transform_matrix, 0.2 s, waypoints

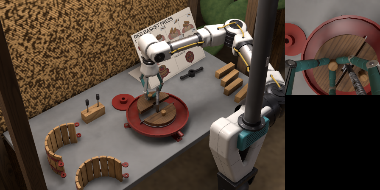R 577 -47 126, 0 -1 -100, -100 0 0, 17, tips 0 -14 198, 13 8 198, -13 7 198. Base. Camera -540 884 1422, 59 -47 -66, -63 -78 -1
matrix: 0.004 -1.000 -0.003 0.577 -1.000 -0.004 -0.006 -0.047 0.006 0.003 -1.000 0.126; gripper: 0.017; thumb: 0.000 -0.014 0.198; index: 0.013 0.008 0.198; middle: -0.013 0.007 0.198
base: 0.000 0.000 0.000

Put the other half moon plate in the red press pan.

matrix: 0.009 -1.000 -0.003 0.576 -1.000 -0.009 -0.004 -0.045 0.004 0.003 -1.000 0.124; gripper: 0.002; thumb: 0.000 -0.003 0.194; index: -0.001 -0.001 0.192; middle: 0.002 -0.001 0.192
